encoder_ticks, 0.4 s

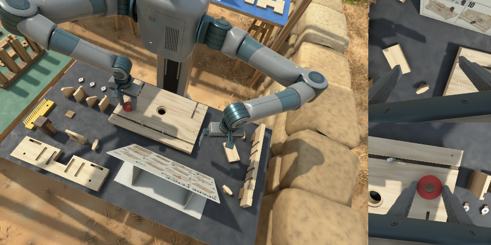R joints 107 20 -112 128 -86 69 -76, 428 -49 902, 0 -1 -100, 0 -100 1, 57. L joints 105 73 -103 123 -86 89 71, 470 408 941, -1 0 -100, 38 -93 -1, 128. Torso joints 660. Base. Camera 875 295 1748, -48 -6 -87, -35 93 13
3269,2277,776,3504,1065,2829,1185,57,3238,2878,878,3445,1070,3059,2861,128,660,0,0,2048

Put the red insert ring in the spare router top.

3249,2058,825,3442,1075,2817,1348,47,3240,2877,879,3445,1072,3061,2862,128,659,0,0,2048
